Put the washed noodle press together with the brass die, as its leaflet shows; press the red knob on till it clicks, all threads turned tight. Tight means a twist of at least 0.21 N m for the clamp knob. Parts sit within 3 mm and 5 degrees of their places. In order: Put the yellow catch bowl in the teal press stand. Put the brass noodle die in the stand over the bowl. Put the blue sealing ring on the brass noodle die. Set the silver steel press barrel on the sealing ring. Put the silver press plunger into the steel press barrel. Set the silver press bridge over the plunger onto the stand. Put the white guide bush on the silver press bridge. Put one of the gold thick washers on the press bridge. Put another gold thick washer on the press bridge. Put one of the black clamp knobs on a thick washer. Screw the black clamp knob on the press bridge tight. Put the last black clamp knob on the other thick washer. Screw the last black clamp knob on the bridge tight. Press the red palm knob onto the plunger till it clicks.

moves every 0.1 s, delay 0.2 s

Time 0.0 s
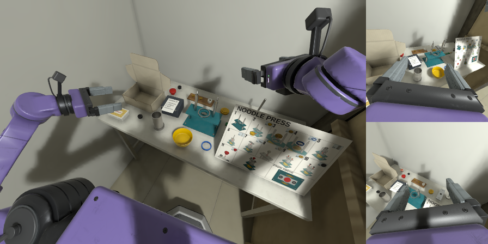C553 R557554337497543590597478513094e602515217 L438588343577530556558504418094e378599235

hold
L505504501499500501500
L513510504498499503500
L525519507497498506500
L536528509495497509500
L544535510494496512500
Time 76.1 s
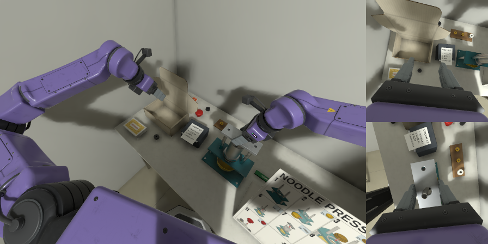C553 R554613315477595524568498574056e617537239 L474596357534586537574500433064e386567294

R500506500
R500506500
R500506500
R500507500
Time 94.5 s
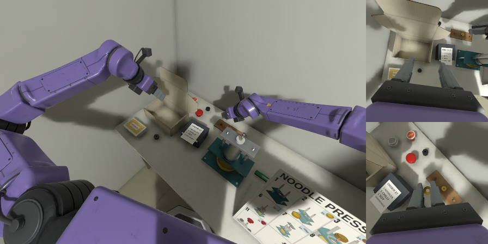C553 R555633361484584552595499530020e602552268 L474596357534586537574500433064e386567294

R489448461
R488451458
R487458454
R486466450e507474464
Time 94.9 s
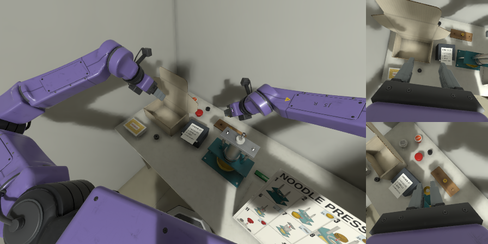C553 R552617350484584552595499530020e606540257 L474596357534586537574500433064e386567294

R486483452
R488498457
R491511470
R495515482
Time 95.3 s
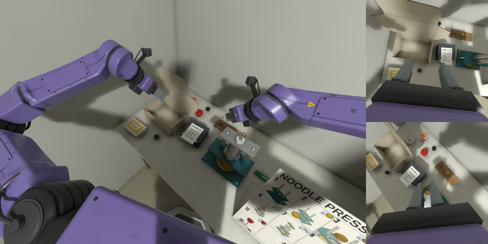C553 R548604334484583553595499530020e609531245 L474596357534586537574500433064e386567294

R497516492
R499515497
R499511499
R500506499
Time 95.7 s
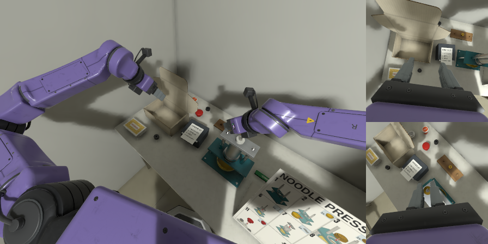C553 R545608325484584552595500530020e609530242 L474596357534586537574500433064e386567294

R500502499
hold
hold
hold
hold
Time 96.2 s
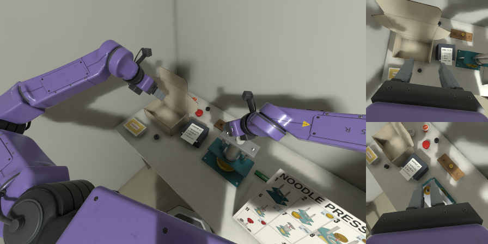C553 R545611325484584552595500530020e609530243 L474596357534586537574500433064e386567294

R500501500
R501503500
R501506500
R501507500
R500507500
R500506500
R500505500
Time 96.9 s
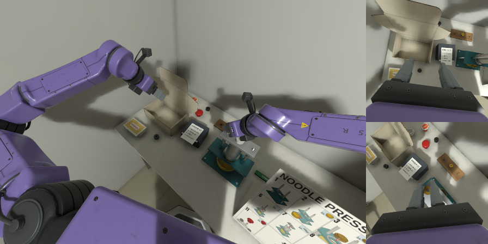C553 R545613325484584552595500530020e609531244 L474596357534586537574500433064e386567294

R500504500
hold
hold
hold
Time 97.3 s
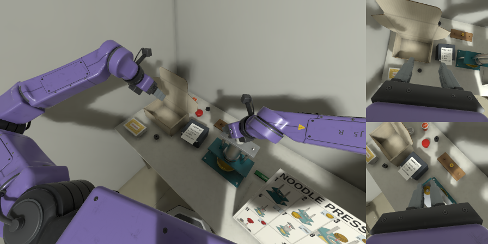C553 R545615325484584552595500530020e609531245 L474596357534586537574500433064e386567294

R500500499500500500510
R500500499500500500508
hold
R501495497
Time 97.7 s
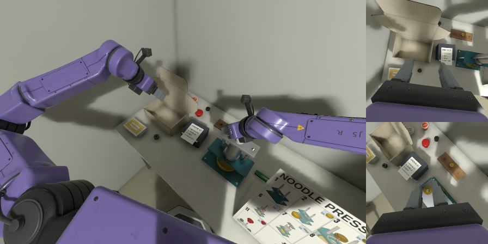C553 R545615325484584552595500530028e609531245 L474596357534586537574500433064e386567294

R502489494
R503484491
R503484490
R502487491
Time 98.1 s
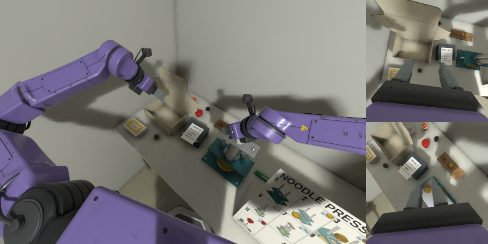C553 R546613324484584552595500530028e610531244 L474596357534586537574500433064e386567294

R502492495
R501497498500500500500
R500499500
hold
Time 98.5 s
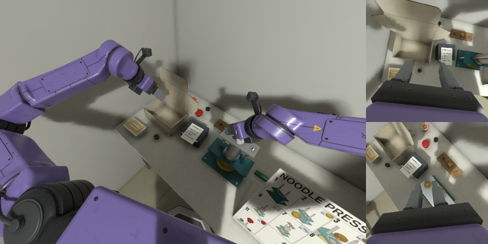C553 R547609321484584552595500530028e611530239 L474596357534586537574500433064e386567294

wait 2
R501499500
R508493504501503499500
R523478512502508496500
R543456519502516494500e501491481
R560433520502522493500e503491473
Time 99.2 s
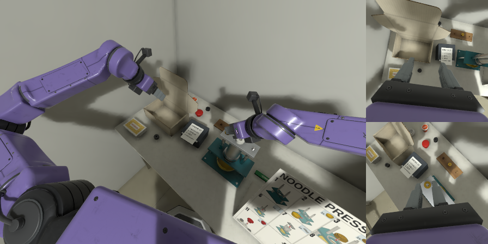C553 R547608321484584552595499530028e612530239 L474596357534586537574500433064e386567294

R570417511500527495500e505492467
R570408498499528498500e505492464
R561409484497526503500e504493464
R547419475496521506500e503495468
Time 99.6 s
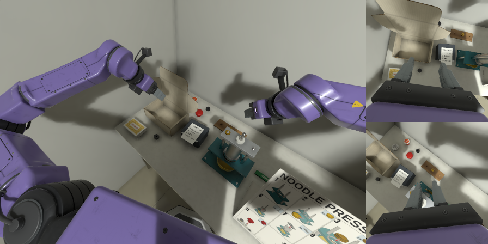C553 R562593327499583556599493512028e613527230 L474596357534586537574500433064e386567294

R532437473496515507500
R519460479497509505500
R509480489498504503500
hold
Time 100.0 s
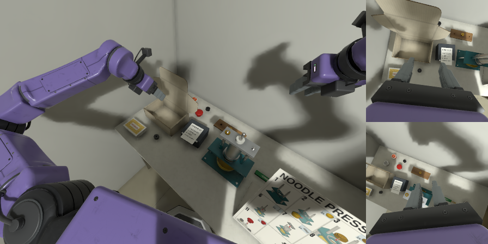C553 R583560321512585551598498481028e614525219 L474596357534586537574500433064e386567294

hold
hold
hold
L509504499500501500500
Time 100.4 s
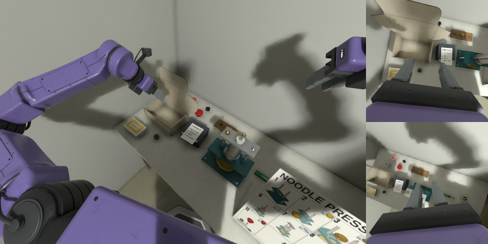C553 R585555318511586549598500478028e614525217 L474596357534586537574500433064e386567294

L519509500500502499500
L534517500500504499500
L544522501501505499500
R500500500 L552526500501506499500
